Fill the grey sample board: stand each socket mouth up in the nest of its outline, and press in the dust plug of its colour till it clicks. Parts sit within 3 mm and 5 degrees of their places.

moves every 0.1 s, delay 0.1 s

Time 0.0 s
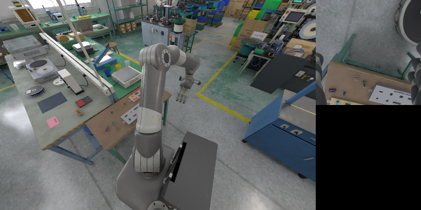C551 R558660415500600500456500410152t500408676i530590678m500590678r470590678e498550348 E436551

hold
Ri500503499r500503499
Ri500513494r500513494
Ri500520490r500520490
Ri500527483r500527483
Ri500521485r500521485
Ri500513490r500513490
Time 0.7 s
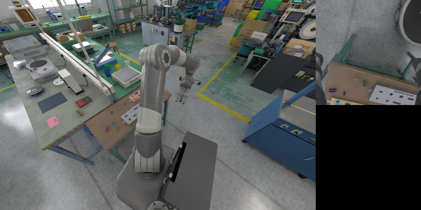C551 R558660415500600500456500410152t500407676i530615665m500590678r470615665e498550348 E436551

Ri500507494r500507494
hold
hold
R499500500
hold
B500500499
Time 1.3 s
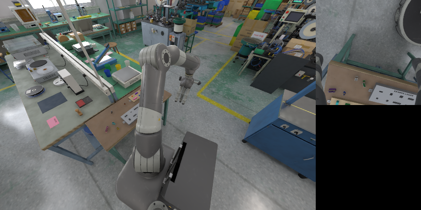C551 R558660415500600500456500410152t500407676i530625657m500590678r470625657e498550348 E436551

B500500498
R499500500 B500500497
R498500501 B500500496
R498500501500499500500 B500500496
R497500501 B500500495
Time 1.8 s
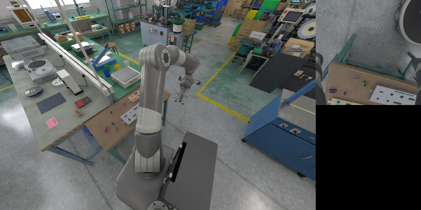C551 R557660415500600500456500410152t500407676i530625657m500590678r470625657e498550348 E436551

R496499501 B500500495
R496499501500499500500 B500500494
R495500501 B500500494
R495500502500499500500 B500500493
R494500502500499500500 B500500493
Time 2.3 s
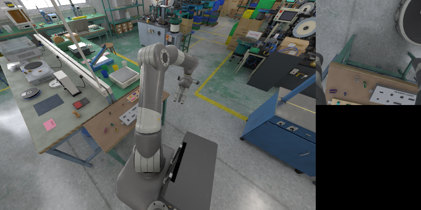C551 R555660416500600500458500409152t500407676i530625657m500590678r470625657e497550348 E436551

R493500502500498500500 B500500492
R492500502 B500500492
R492500502500499500500 B500500491
R492500503500498500500 B500500490
R492500503 B500500489
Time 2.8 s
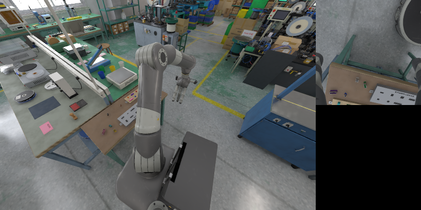C551 R551660417500600500460500408152t500407676i530625657m500590678r470625657e495549347 E436551

R491500503500498500500 B500500489
R489500502500498500500 B500500489
R488500503500498500500 B500500489
R489499503500498500500 B500500488
R489499503500498500500 B500500487
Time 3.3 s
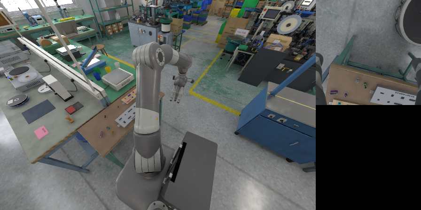C551 R545660419500600500464500407152t500407676i530625657m500590678r470625657e492549347 E436551

R488500503500498500500 B500500486
R487500503500497500500 B500500486
R487500503500497500500 B500500486
R486500503500497500500 B500500485
R485500503500497500500 B500500484
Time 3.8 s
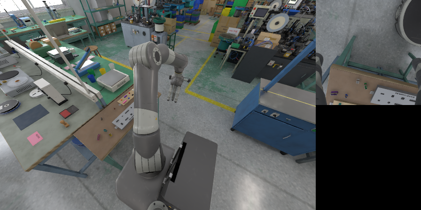C551 R539660421500600500468500405152t500407676i530625657m500590678r470625657e489548346 E436551

R485499503500497500500 B500500484
R484500503500497501500 B500500484
R483500503500497501500 B500500483
R483500503500497500500 B500500482
R483500503500497500500e496497497 B500500482
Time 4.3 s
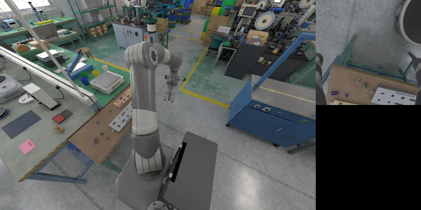C551 R530660423500600500474500403152t500407676i530625657m500590678r470625657e485548345 E436551

R482500502500497500500 B500500482
R482500502500497500500 B500500482
R480500502500496500500 B500500481
R480499502500496500500 B500500480
R481499502500496500500 B500500480
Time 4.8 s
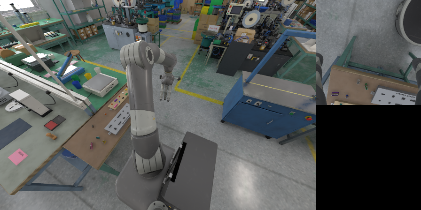C551 R519660424500600500481500402152t500407676i530625657m500590678r470625657e482547344 E436551

R481500502500496500500 B500500480
R479500501500496500500 B500500480
R479500500500496500500 B500500479
R479500500500496500500 B500500478
R479500500500497500500 B500500478
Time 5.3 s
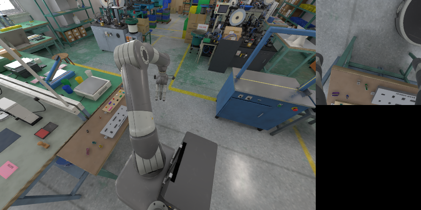C551 R508660425500600500488500401152t500407676i530625657m500590678r470625657e477546342 E436551

R478500500500496500500 B500500478
R477500500500495500500 B500500478
R477500499500496500500 B500500478
R477500499500496500500 B500500477
R476500498500496501500e496498496 B500500477
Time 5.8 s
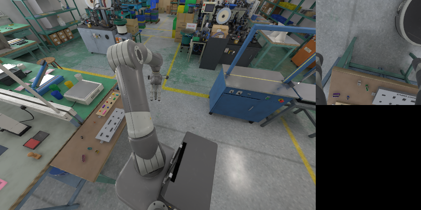C551 R496660424500600500496500400152t500407676i530625657m500590678r470625657e472545340 E436551

R477500498499496501500e497498496 B500500477
R477499498500495500500 B500500476
R476500497500495500500 B500500476
R475500496500496500500 B500500476
R475500496500495500500 B500500476
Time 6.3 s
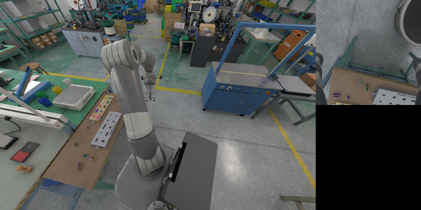C551 R484660423500600500504500400152t500407676i530625657m500590678r470625657e470544338 E436551

R476500496500495500500 B500500476
R475500495500495500500 B500500476
R475500495500495500500 B500500475
R476499494500496500500 B500500475
R476499493500496500500 B500500475
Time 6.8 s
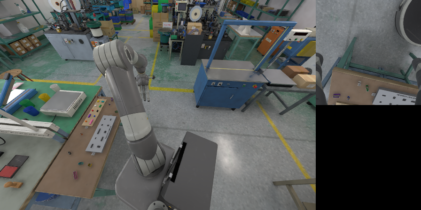C551 R469660421500600500514500401152t500407676i530625657m500590678r470625657e464543334 E436551

R475500493500495500500 B500500475
R474500493499495500500 B500500475
R475500492499495500500 B500500475
R475500491500495500500 B500500475
R476500491500495500500 B500500475
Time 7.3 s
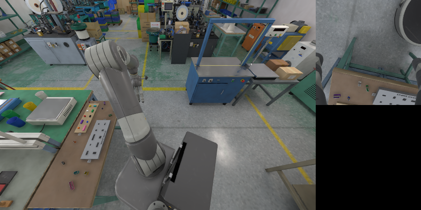C551 R455660416500600500523500403152t500407676i530625657m500590678r470625657e460542331 E436551

R476500491500495500500 B500500475
R476500491500495501500e497498494 B500500475
R476500490500495501500e498498495 B500500474
R476500489500495500500e495498494 B500500475
R476500489500495500500 B500500475
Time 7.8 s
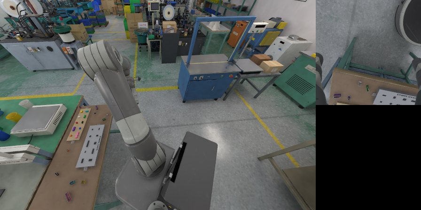C551 R443660412500600500531500405152t500407676i530625657m500590678r470625657e457541328 E436551

R476500488500495500500 B500500475
R477500488500495500500 B500500475
R477500488500496500500 B500500475
R477500487500495500500 B500500475
R478500487500495500500 B500500475
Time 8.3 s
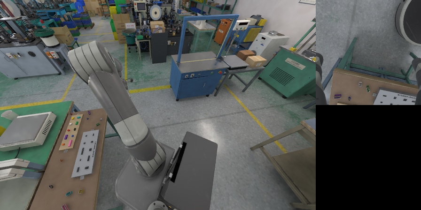C551 R429660405500600500541500409152t500407676i530625657m500590678r470625657e453540323 E436551

R479500486500495500500 B500500475
R478500486499495500500 B500500475
R478499486499495500500 B500500476
R478500485500495500500 B500500476
R480500485500496500500 B500500476
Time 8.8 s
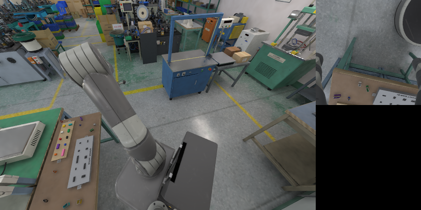C551 R417660397500600500550500413152t500407676i530625657m500590678r470625657e450540319 E436551

R480500485500496500500 B500500476
R480500485500495500500 B500500476
R481500484500495500500 B500500477
R481499484500495501500 B500500477
R481499484500495501500e500498495 B500500477
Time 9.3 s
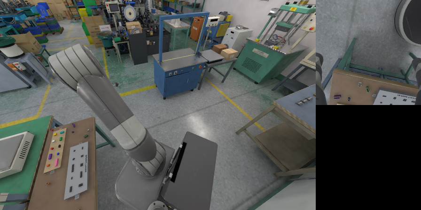C551 R406660388500600500557500418152t500407676i530625657m500590678r470625657e447539315 E436551

R482500484500496500500 B500500477
R483500484500496500500 B500500478
R483500483500495500500 B500500478
R484500483500496500500 B500500478
R485500484499496500500 B500500478
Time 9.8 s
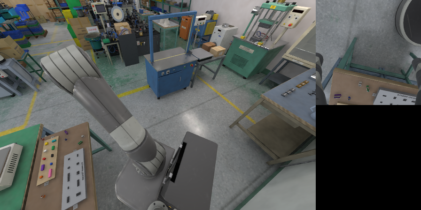C551 R396660379500600500564500423152t500407676i530625657m500590678r470625657e445539311 E436551

R485500483499496500500 B500500479
R485500483500496500500 B500500479
R485500483500495500500 B500500480
R486500483500496500500 B500500480
R486500484500496500500 B500500480
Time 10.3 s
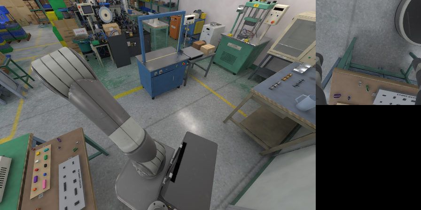C551 R388660371500600500570500428152t500407676i530625657m500590678r470625657e443538308 E436551

R487500484500496500500 B500500481
R488500484500496500500 B500500481
R488500484500496500500 B500500481
R489500485500496500500 B500500482
R489500484500496500500 B500500483
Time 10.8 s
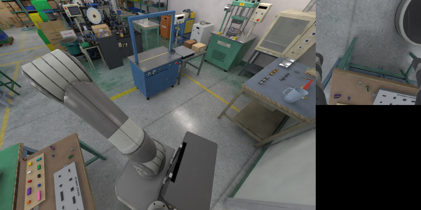C551 R381660361500600500575500434152t500407676i530625657m500590678r470625657e441538304 E436551

R489500483500497500500 B500500483
R489500484500497500500 B500500483
R490500485500497500500e500499498 B500500484
R491500486500497500500 B500500484
R492499486500497500500 B500500485
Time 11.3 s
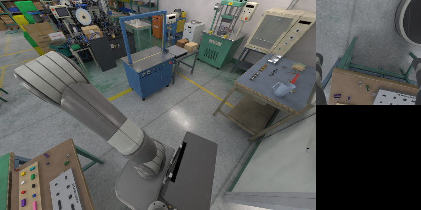C551 R375660352500600500579500439152t500407676i530625657m500590678r470625657e441538301 E436551

R492499486499497500500 B500500485
R492500486500497500500 B500500486
R492500487500497500500 B500500486
R493500487500497501500 B500500487
R493500487500497501500 B500500487
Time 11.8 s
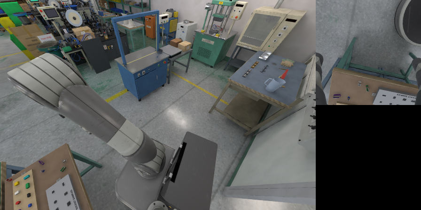C551 R370660345500600500583500444152t500407676i530625657m500590678r470625657e440538299 E436551

R494500487500497500500 B500500487
R494500488 B500500488
R494500489500498500500 B500500489
R494499489500497500500 B500500490
R495499490500497500500 B500500490
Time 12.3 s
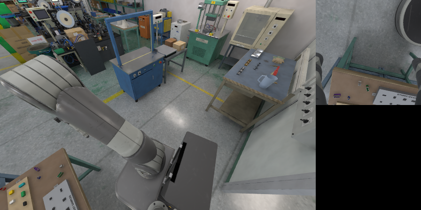C551 R367660338500600500585500448152t500407676i530625657m500590678r470625657e439538296 E436551

R496500490500498500500 B500500490
R496500490500498500500 B500500491
R496500491500498500500 B500500492
R496500492 B500500493
R497500493499499500500 B500500493
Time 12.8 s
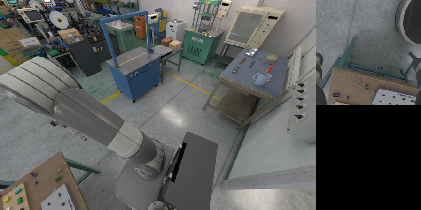C551 R364660333500600500587500451152t500407676i530625657m500590678r470625657e438538294 E436551

R497500493499498500500 B500500493
R497500493500498500500 B500500494
R498500493 B500500495
R498500493500499500500 B500500495
R498500495500499500500 B500500496
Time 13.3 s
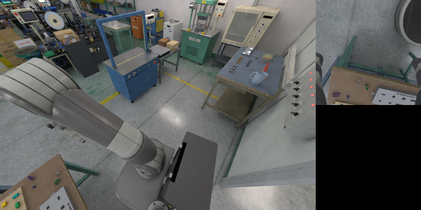C551 R363660329500600500589500454152t500407676i530625657m500590678r470625657e438538293 E436551

R498500496500499500500 B500500497
R498500496500499500500 B500500497
R499500497 B500500497
R499500497
R499499497500499500500
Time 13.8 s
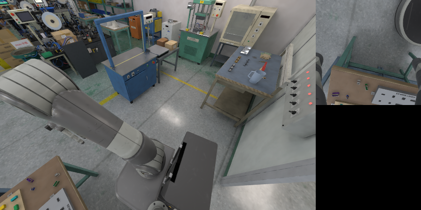C551 R362660327500600500589500455152t500407676i530625657m500590678r470625657e438538292 E436551

R498499492500498500500
R495500483500497500500
R496500486 B501500502
R501500495 B503500504
R504500501 B504500506
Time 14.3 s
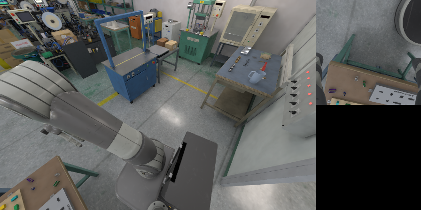C551 R361660322500600500591500458152t500407676i530625657m500590678r470625657e438538291 E436551

R505500502 B504500508
R507500502500501500500 B505500509
R508500504 B506500511
R509500507500502500500 B507500512
R511500507 B508500513
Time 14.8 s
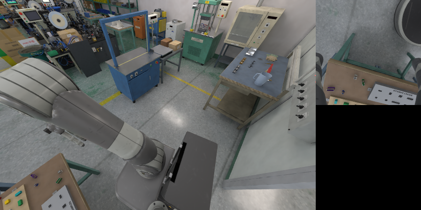C551 R364660323500600500590500457152t500407676i530625657m500590678r470625657e440536290 E436551

R513500507500502500500 B509500515
R513500508500503500500 B510500517
R515500509500503500500 B510500517
R516500510500503500500 B511500518
R518500511500503500500 B512500520
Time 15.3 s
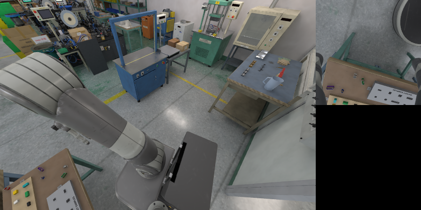C551 R372660327499600500588501452152t500407676i530625657m500590678r470625657e444534291 E436551

R517500511500504499500 B512500521
R518500511500504499500 B512500521
R521499512500504500500 B513500522
R522500513500504500500 B514500523
R522500513500504500500 B514500524
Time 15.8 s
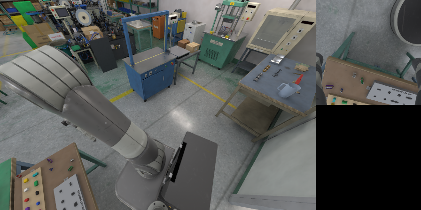C551 R382660334500600500584500446152t500407676i530625657m500590678r470625657e449532292 E436551

R522500512500504500500 B514500524
R523500511500505499500 B514500524
R524500513500505499500e512496505 B514500525
R524500513500504500500 B514500525
R524499512500505500500 B515500524
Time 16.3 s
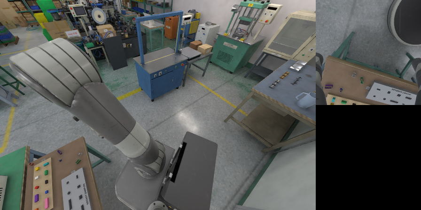C551 R395660341500600500579500439152t500407676i530625657m500590678r470625657e456529294 E436551

R524499511500505500500 B515500524
R524501511500505499500 B514500524
R525500511500505499500 B514500524
R525500510500504500500 B513500523
R523500510500504500500 B513500522
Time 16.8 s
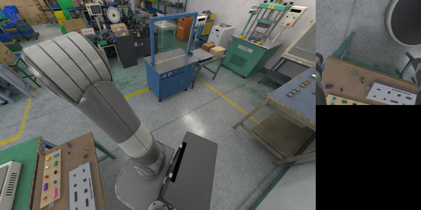C551 R408660347500600500573500432152t500407676i530625657m500590678r470625657e462527294 E436551

R523500509500505499500 B513500521
R523500509500505499500 B512500521
R522500508500504500500 B511500520
R521499507500504500500 B511500518
R520500507500504500500 B511500517
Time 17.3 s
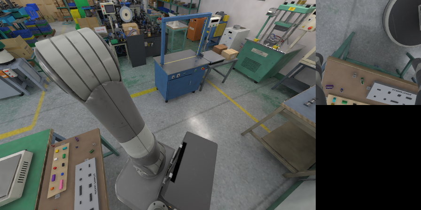C551 R421660352500600500567500426152t500407676i530625657m500590678r470625657e468525295 E436551

R518500507500503500500 B510500516
R518500505500503499500 B509500515
R517500504500503499500 B508500513
R514500505500503500500 B507500511
R513500505500503500500 B506500510
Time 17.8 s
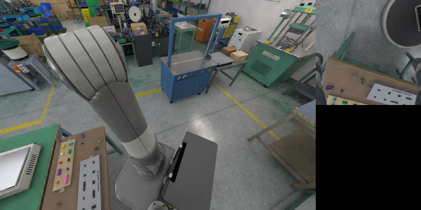C551 R430660354500600500563500423152t500407676i530625657m500590678r470625657e471524294 E436551

R512500504500503500500 B505500508
R510500503500502500500 B504500507
R507500502 B503500505
R506499502500501500500 B502500503
R505499502500502500500 B501500501
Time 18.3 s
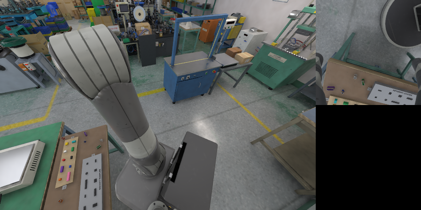C551 R436660357500600500560500420152t500407676i530625657m500590678r470625657e473524294 E436551

R503500502
R502500502
R501500502
hold
hold
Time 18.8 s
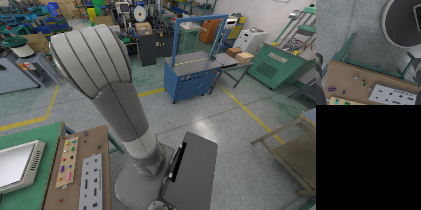C551 R437660358500600500559500419152t500407676i530625657m500590678r470625657e473524295 E436551

hold
E505501
E522502
E550505
E581509
E610512
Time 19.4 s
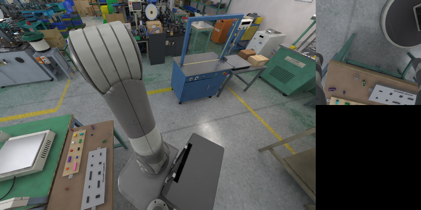C551 R454660365500600500548500412152t500407676i530625657m500590678r470625657e482523298 E443551

E633515
E649517
E655517
E653517
E641515
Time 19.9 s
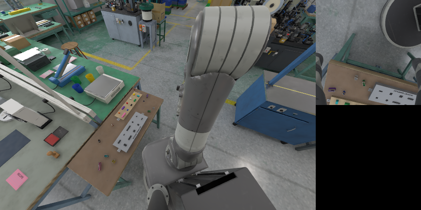C556 R559658362500600500475500403152t500407676i530625657m500590678r470625657e533522294 E487556

E621513
E593510
E560507
hold
hold
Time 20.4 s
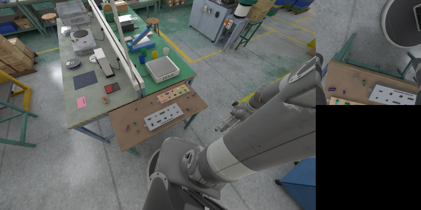C560 R619657312500600500427500431152t500407676i530625657m500590678r470625657e561521269 E519560

hold
hold
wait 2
R499500501t500501500m500499500
R492501509t500509500m500491500
R486503516t500512500m500488500
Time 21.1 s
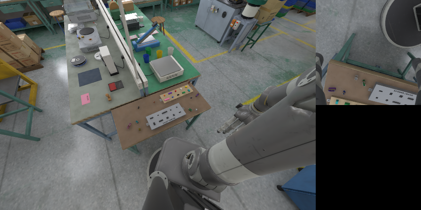C560 R620657310500600501425500433152t500408676i530625657m500589678r470625657e562521267 E520560

R490502512t500511499m500489499
Rt500509499m500490499
R500500500t500507500m500489500
Rt500506500m500488500
Rt500507500m500488500
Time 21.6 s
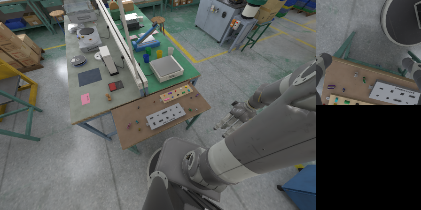C560 R617658314500600500425500433122t500424676i530625657m500569678r470625657e561521269 E520560

Rt500507500m500488500
Rt500508499m500488500
Rt500508499m500488500
Rt500509500m500489500
R499500501500498500500t500509500m500495500
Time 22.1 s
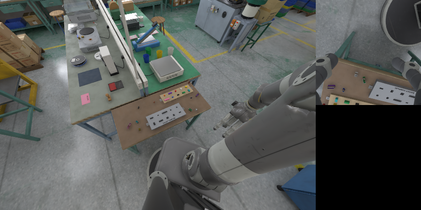C560 R617658314500600500425500433092t500435676i530625657m500551678r470625657e561521268 E520560

R498500503500496500500t500510500m500496500
R496501505500494500500t500510500m500498500
R494501507500491500500t500510500
R492501509500488500500t500501500m500496500
R490501510500486500500t500507500i500495504m500485498r500495504
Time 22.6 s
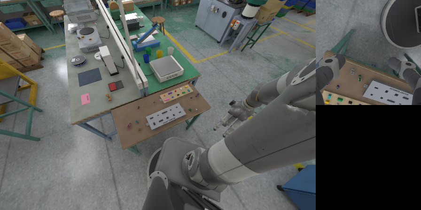C560 R615658317500600500434500425074t500448676i530625657m500546678r470625657e561521269 E520560

R489502512500484500500t500504500i500500501m500501500r500500501
R487503513500482500500i500501499r500501499
R485503515500480500500m500508501e495501507
R483503515500478500500e493501507
R481503516500476499500e494501506
